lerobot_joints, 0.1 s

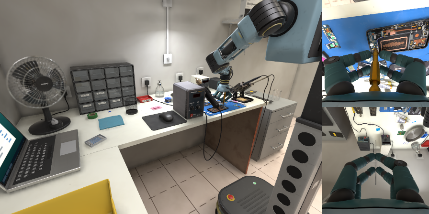R joints 117 68 -101 133 75 -78 -24, 473 -220 1169, 57 0 -82, 0 100 0, 0, tips 19 -7 130, 19 6 130, -19 9 130, -19 -7 131. L joints 51 3 -84 62 -126 75 144, 441 -28 788, 0 0 -100, 14 99 0, 13, tips 19 14 109, 19 -15 109, -19 -15 109, -19 14 109. Torso joints 784. Base. Camera -331 857 1214, 82 -42 -39, -46 -89 -2
{"right_j1.pos": 116.9, "right_j2.pos": 67.9, "right_j3.pos": -101.4, "right_j4.pos": 132.7, "right_j5.pos": 74.7, "right_j6.pos": -78.3, "right_j7.pos": -23.5, "right_grip.pos": 0, "right_thumb_x.pos": 18.5, "right_thumb_y.pos": -7.0, "right_thumb_z.pos": 130.5, "right_index_x.pos": 18.6, "right_index_y.pos": 6.2, "right_index_z.pos": 130.4, "right_middle_x.pos": -18.6, "right_middle_y.pos": 8.6, "right_middle_z.pos": 130.5, "right_ring_x.pos": -18.6, "right_ring_y.pos": -7.1, "right_ring_z.pos": 130.6, "left_j1.pos": 51.1, "left_j2.pos": 2.6, "left_j3.pos": -84.5, "left_j4.pos": 62.1, "left_j5.pos": -126.3, "left_j6.pos": 75.4, "left_j7.pos": 144.4, "left_grip.pos": 11, "left_thumb_x.pos": 18.6, "left_thumb_y.pos": 14.3, "left_thumb_z.pos": 108.9, "left_index_x.pos": 18.6, "left_index_y.pos": -14.7, "left_index_z.pos": 109.4, "left_middle_x.pos": -18.6, "left_middle_y.pos": -14.9, "left_middle_z.pos": 109.2, "left_ring_x.pos": -18.6, "left_ring_y.pos": 14.2, "left_ring_z.pos": 109.2, "t1.pos": 783.9, "forward.pos": 0.0, "left.pos": 0.0, "turn_left.pos": 0.0}

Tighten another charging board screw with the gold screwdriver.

{"right_j1.pos": 116.9, "right_j2.pos": 67.9, "right_j3.pos": -101.4, "right_j4.pos": 132.6, "right_j5.pos": 74.7, "right_j6.pos": -78.2, "right_j7.pos": -23.6, "right_grip.pos": 0, "right_thumb_x.pos": 18.5, "right_thumb_y.pos": -4.6, "right_thumb_z.pos": 129.0, "right_index_x.pos": 18.6, "right_index_y.pos": 3.1, "right_index_z.pos": 129.3, "right_middle_x.pos": -18.6, "right_middle_y.pos": 4.5, "right_middle_z.pos": 128.7, "right_ring_x.pos": -18.6, "right_ring_y.pos": -3.0, "right_ring_z.pos": 128.8, "left_j1.pos": 51.0, "left_j2.pos": 2.6, "left_j3.pos": -84.6, "left_j4.pos": 61.9, "left_j5.pos": -126.4, "left_j6.pos": 75.1, "left_j7.pos": 144.1, "left_grip.pos": 3, "left_thumb_x.pos": 18.6, "left_thumb_y.pos": 9.3, "left_thumb_z.pos": 108.9, "left_index_x.pos": 18.6, "left_index_y.pos": -9.7, "left_index_z.pos": 109.4, "left_middle_x.pos": -18.6, "left_middle_y.pos": -9.9, "left_middle_z.pos": 109.2, "left_ring_x.pos": -18.6, "left_ring_y.pos": 9.2, "left_ring_z.pos": 109.2, "t1.pos": 783.7, "forward.pos": 0.0, "left.pos": 0.0, "turn_left.pos": 0.0}
